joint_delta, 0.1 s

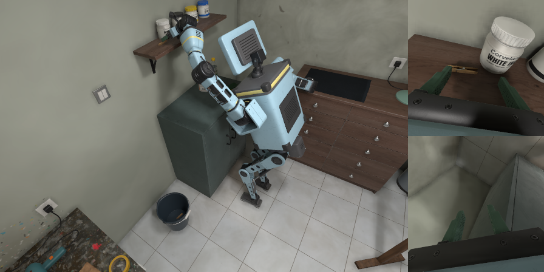R joints -29 39 47 130 49 -62 -40, 290 -543 821, 52 -15 -84, -52 73 -45, 46. L joints 163 14 -94 51 -95 75 38, 659 134 1468, 87 -2 -49, -3 -100 0, 94. Torso joints 417. Camera -356 1121 1949, 46 -54 -70, -82 -57 -9

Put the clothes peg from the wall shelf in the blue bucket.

R500501502502501498501500 L492505515490489503485496 T499
